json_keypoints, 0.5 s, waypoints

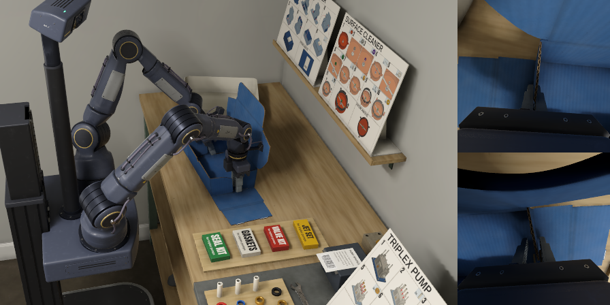R 524 -39 885, 2 0 -100, 10 -99 0, 24. L 500 206 878, 35 3 -94, 10 -99 0, 2. Base. Camera -1 -1622 2102, 25 80 -54, 96 -27 4
{"right": {"points": [521.2, -38.9, 1005.3, 521.8, -16.6, 885.3, 526.2, -60.7, 885.3]}, "left": {"points": [458.1, 201.6, 990.0, 501.3, 194.6, 877.7, 498.9, 216.9, 877.6]}, "base": [0.0, 0.0, 0.000]}

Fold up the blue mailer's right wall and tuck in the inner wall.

{"right": {"points": [522.0, -47.9, 1075.5, 523.4, -37.6, 955.5, 525.5, -57.8, 955.5]}, "left": {"points": [457.5, 201.8, 983.1, 500.8, 196.2, 870.9, 498.7, 216.1, 870.9]}, "base": [-0.1, -0.1, 0.000]}
